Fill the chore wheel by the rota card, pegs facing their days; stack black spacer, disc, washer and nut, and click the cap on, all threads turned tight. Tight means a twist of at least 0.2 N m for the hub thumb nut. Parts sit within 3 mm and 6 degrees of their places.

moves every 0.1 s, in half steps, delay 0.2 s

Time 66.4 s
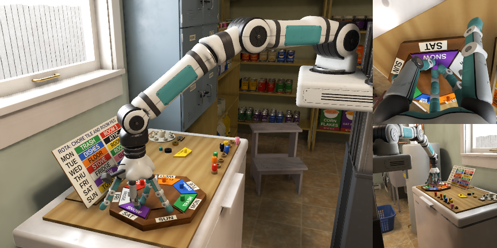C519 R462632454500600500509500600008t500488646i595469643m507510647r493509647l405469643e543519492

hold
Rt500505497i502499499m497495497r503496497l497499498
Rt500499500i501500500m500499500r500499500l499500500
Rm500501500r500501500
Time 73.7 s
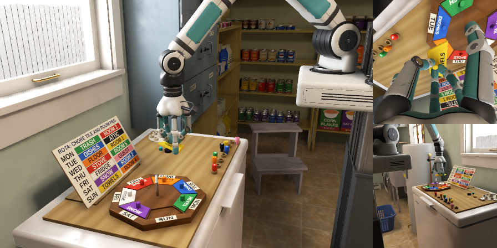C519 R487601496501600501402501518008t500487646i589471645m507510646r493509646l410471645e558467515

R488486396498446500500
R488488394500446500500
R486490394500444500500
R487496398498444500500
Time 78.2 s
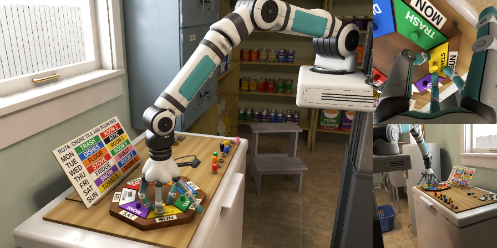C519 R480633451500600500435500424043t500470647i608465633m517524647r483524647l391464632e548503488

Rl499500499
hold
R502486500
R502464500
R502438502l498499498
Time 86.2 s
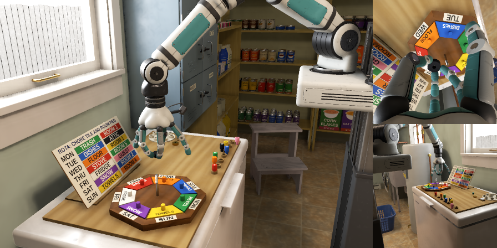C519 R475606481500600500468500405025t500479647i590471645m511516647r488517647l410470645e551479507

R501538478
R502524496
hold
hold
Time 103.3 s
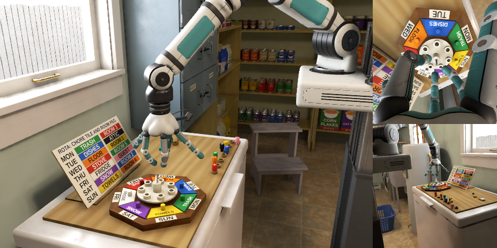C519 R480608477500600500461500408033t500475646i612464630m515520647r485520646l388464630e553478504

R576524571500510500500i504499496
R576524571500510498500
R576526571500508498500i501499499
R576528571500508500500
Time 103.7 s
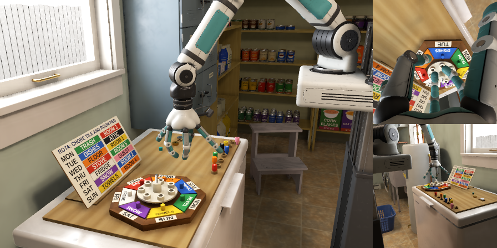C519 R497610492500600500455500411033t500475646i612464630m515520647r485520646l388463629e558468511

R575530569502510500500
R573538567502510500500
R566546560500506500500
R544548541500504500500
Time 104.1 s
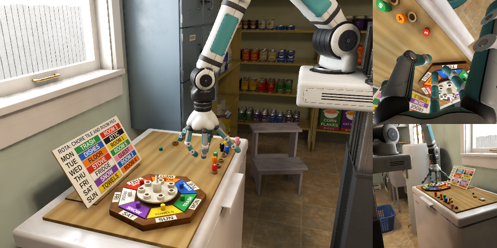C519 R513617507500600500448500414033t500475646i613463629m515520647r485520646l388463629e560464517

R522542521
R509524507
R506508503
hold
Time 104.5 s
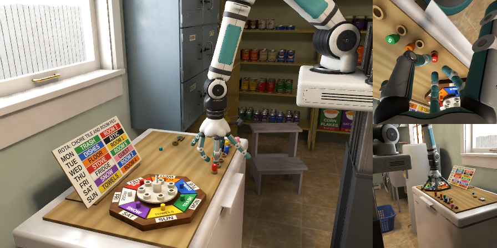C519 R522627516500600500445500416033t500475646i613463629m515520647r485520646l388463629e556468521

hold
R502508502t500501500m499498500r501499500
R502520502t500505500m497496500r503496500
R502526500m497496500
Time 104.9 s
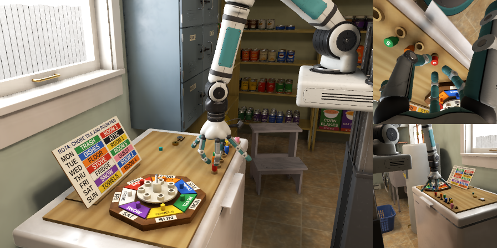C519 R523628517500600500446500416033t500475646i613463629m515520647r485520646l388463629e555469521

R502524500t500505500m497495500r503496500
R502514500500500500500t500505500m497495500r503496500
Rt500505500m496495500r503496500
Rt500505500m496495499r503496500
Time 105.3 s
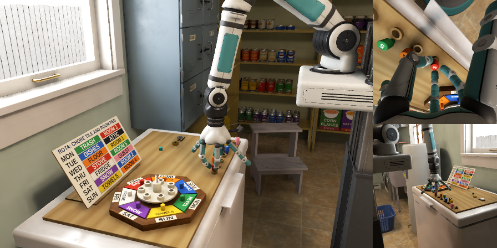C519 R523634517500600500446500416024t500480646i613463629m512516647r488517647l388463629e552473521

Rt500505500m496495499r503496500
Rt500502499m498497498r501498499
R502496502t500506496i498501502m496495496r504495496l502501502
R502480500t500510493i495502505m494492494r506493494l504501504
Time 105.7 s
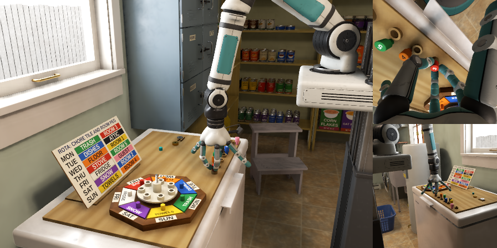C519 R522634517500600500446500416016t500484647i613463629m509513648r490513647l388463629e552474521

R498460496t500511493i493503506m494492494r506493494l506502505
R485444476i493502506r506493495l506502505
R469440454i494502505l506502505
R455448436i494502505m494492495l506502505
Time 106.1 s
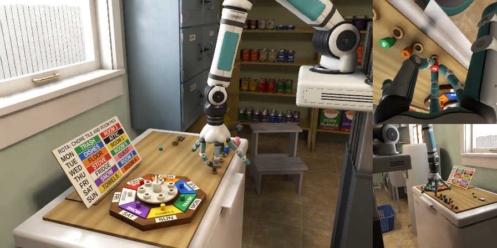C519 R522630516500600500446500416014t500485646i609465633m509512647r490513646l391464632e554471521

R446458427i494502504l506502504
R442466423l506502504
R443472421l506502504
R443474421i496501502l507502504
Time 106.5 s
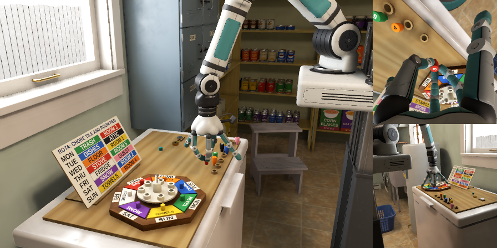C519 R513619503500600501445501416014t500485646i602467639m509512646r490513646l398467638e559466514

R443474421i495502503l507502504
R443478419i494502503l506502504
R445486421i495502503l506502503
R444504423
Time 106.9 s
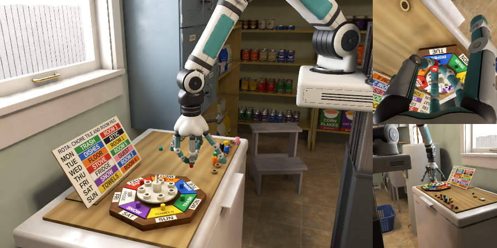C519 R499613486500600501445501416014t500485646i597468641m509512646r491513646l405469642e558470507

R449524432i496501502l501501500
R471538456l501500500
R490540483
R500524498
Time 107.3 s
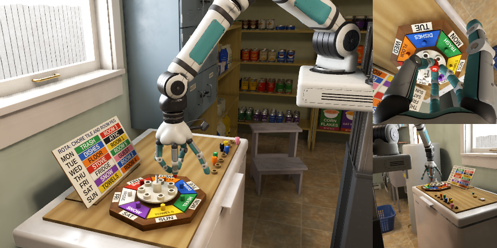C519 R487615469501600501446501416014t500485646i592470644m509512646r491513646l411471645e554480499

R502506502
hold
hold
hold
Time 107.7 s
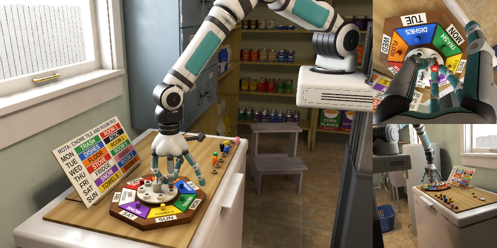C519 R485620467500600500446500416014t500485646i590471645m509512646r491513646l411471645e551485497

R504502502
R504508502
R504510502
R502508502
R502508500
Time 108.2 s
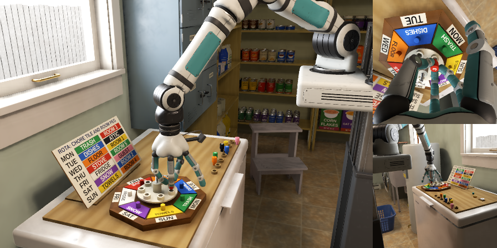C519 R486622467500600500446500416014t500485646i590471645m509512646r491513646l412471645e551486497

R502510500
R504510500
R504508502
R502504502
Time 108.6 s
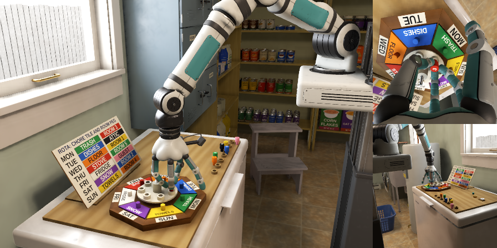C519 R485624467500600500446500416014t500485646i590471645m509512646r491513646l412471645e550488496

hold
hold
Rt500507496m496494496r505495497
Rt500502499m498498499r502498499
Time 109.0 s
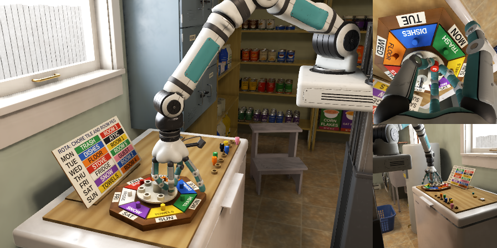C519 R485626467500600500446500416014t500485646i590471645m509512646r491513646l412471645e550489496

Rt500499500m500501500r499500500
Rr499500500
Rm500501500r499501500
Rt500499500m501501500
Rt500497500m502502500r499503500
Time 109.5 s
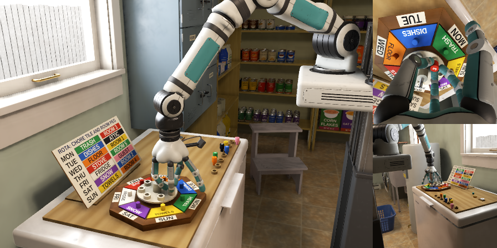C519 R485626467500600500446500416017t500484646i590471645m510513647r489513646l412471645e550489496

Rt500493500i508498496m505506500r497505500l492498496
Ri513496492m504505500l487496492
Ri516495490l487496492
Ri513496491l487496492
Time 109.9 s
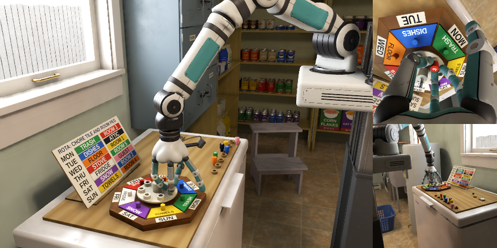C519 R485626467500600500446500416022t500481646i591470645m511515647r488516646l410471645e550489496

Ri511496491l491497494
R504494500i507498494l490497492
R504478500
R506458505i503499498
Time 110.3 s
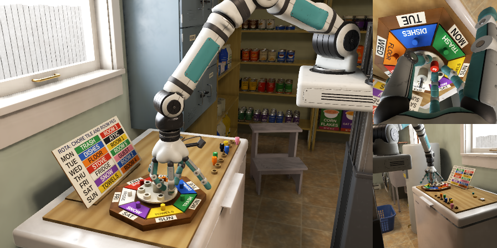C519 R485626467500600500446500416031t500477646i608465634m514519647r486519647l394466635e550489496

R513448526500502500500l497499498
R525446549500506500500
R538462575500514500500
R546478590500520500500i502499498
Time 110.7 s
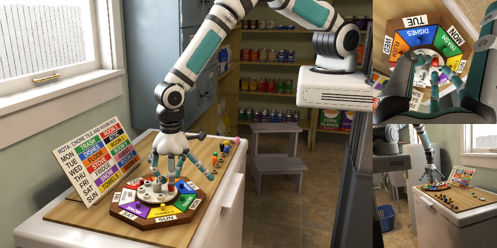C519 R487619469500600500445500416031t500477646i613463629m514519647r486519647l388464629e552483498

R549492596500526500500
R549498596500528500500
R549500596500528498500i500500499
R549500596500530498500
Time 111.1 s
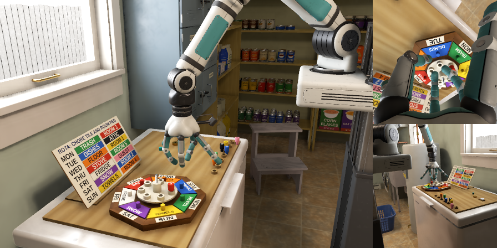C519 R495613487500600500434500425031t500477646i612463630m514519647r486519647l387463629e557471508

R549502596502530500500
R549502596502530500500
R549500596500530500500i500500501
R549500596500528500500
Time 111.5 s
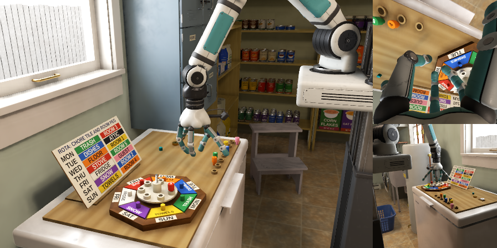C519 R506614508500600500419500442031t500477646i612463629m514519647r486519647l387463629e560465518

R551502596502528498500i500500501
R549502596502530498500
R549502596502530500500
R549502596500530500500i501500499
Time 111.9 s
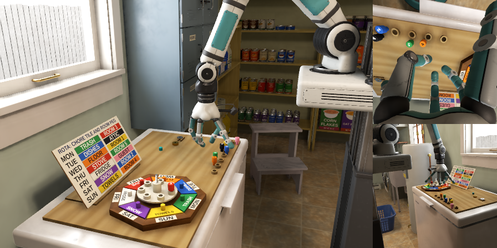C519 R516614528500600500408500461031t500477646i613463629m514519647r486519647l387463629e563461529

R549506596500528500500
R550514594502528500500
R546530588502522500500
R540546575502516500500
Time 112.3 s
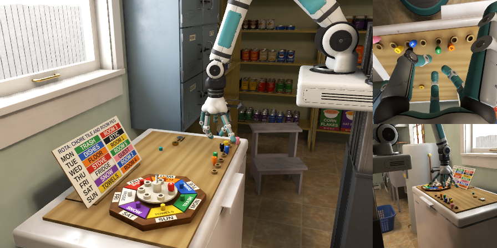C519 R526616549500600499402500482031t500477646i612464630m514519647r486519647l387463629e566459542

R525552549
R512548521
R506528505500500500500
hold
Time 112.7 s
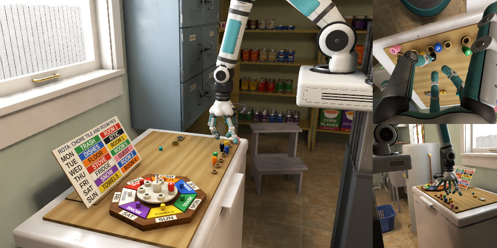C519 R534626565500600500400500495031t500476646i611464631m514519647r486519647l387463629e562467555

hold
hold
R502510500t500501500m498498500r501499500
R502522500t500504500m496496500r503496500
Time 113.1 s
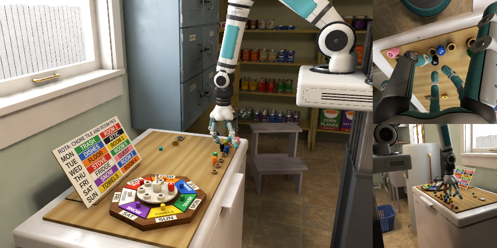C519 R534628565500600500400500495031t500476646i611464631m514519647r486519647l387463629e561468555

R502526500m496496500
R502524500t500504501m496495500r503496500
R502514502t500504501m497495500r503496500
Rt500505500m497495499r503496500
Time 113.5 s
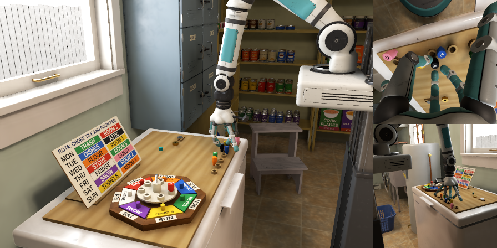C519 R535632565500600500400500495024t500479646i611464631m511516647r488516647l387463629e558471556

R502498500t500506500m496495500r503496500
Rt500501499m499498499
Rt500505497i501500499m497496497r503497497l501500501
R502496500t500509495i498501502m495493495r505494495l504501503
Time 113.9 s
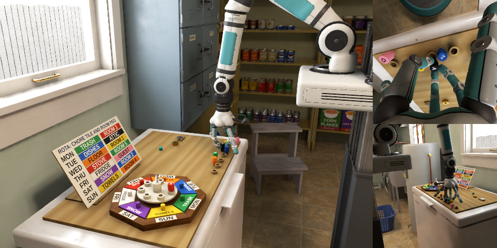C519 R534634565500600500400500495016t500483648i611464631m509512647r490513647l387463629e557473557

R502478500t500513493i495502505m494492494r506492494l506502506
R498458496i493502506l506502505
R485448472500498500500t500511494i493502506l506502505
R470448444500496500500i494502505l506502505
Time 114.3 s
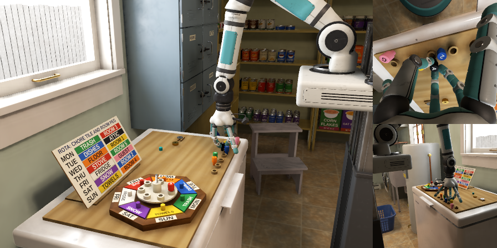C519 R534633565500600500400500495014t500484647i609465633m508511647r491512646l390464632e558471556

R458460423500494500500i495501503l506502505
R453472414500490500500i497501502l506502504
R452480412500488500500
R452486410498488500500
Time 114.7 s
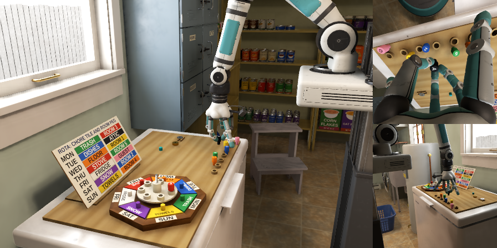C519 R528622555500600500400500493013t500484647i602467639m508511646r491512646l397466637e562464546

R452488410498488500500l504502503
R452488412498488500500i502499498l506502503
R452488412500488500500
R452488410500488502500l502500501
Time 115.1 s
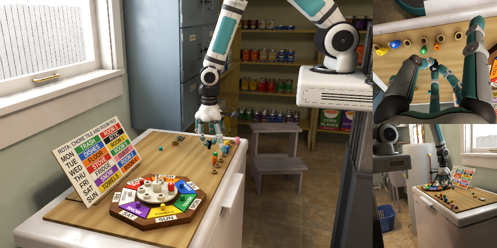C519 R517619535501600501401501484013t500484647i597468642m508511646r491512646l402468641e560464533

R452486410498488502500l503501501
R452486412498490500500
R452488412498490500500
R452488410498488500500l502501501
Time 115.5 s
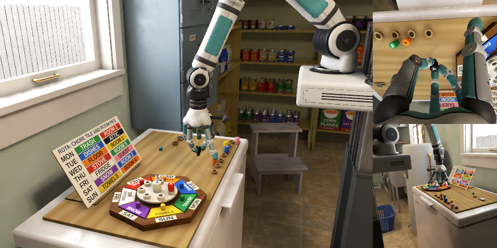C519 R506617515500600501403501475013t500484647i595469643m508511646r491512646l407470643e558466521

R452488410498488502500
R452492412500488502500
R452502412500490500500
R455512418498492500500
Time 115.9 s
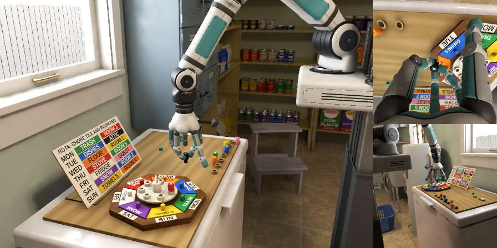C519 R495615495501600500406501467013t500484647i595469643m508511646r491512646l410471645e555471512

R470524444
R487532472
R497522492
hold
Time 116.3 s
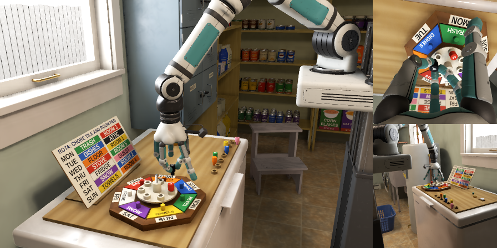C519 R485618478501600500408501461013t500484647i595469643m508511646r491512646l411471645e551481503

hold
hold
hold
R502502500
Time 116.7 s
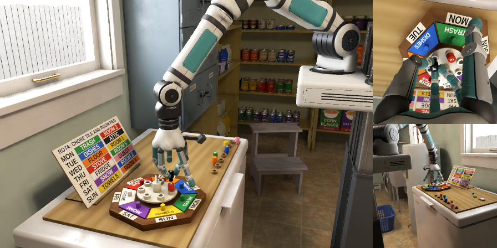C519 R485621477501600500408501461013t500484647i595469643m508511646r491512646l411471645e550483502

R502508500
R502510500
R502508500
R502508500
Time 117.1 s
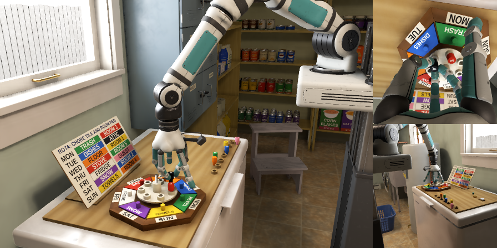C519 R485622477501600500408501461013t500484647i595469643m508511646r491512646l411471645e550484502

R502510500
R504510500
R504508502
R502504502
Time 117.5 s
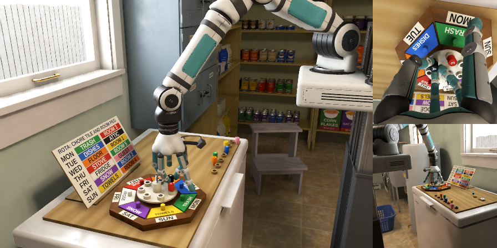C519 R484625477501600500408501461013t500484647i595469643m508511646r491512646l411471645e549486502

hold
hold
hold
Rt500505497i503499498m497496497r503496497
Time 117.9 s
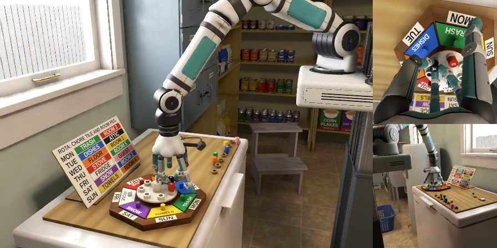C519 R484626477501600500408501461013t500484647i595469643m508511646r491512646l411471645e548487502

Rt500501500i501500500m500499500r500499500
Rt500499500m500501500r500501500
Rm500501500r500501500
Rt500499500m501501500r499501500
Rm501501500r499501500l498499499
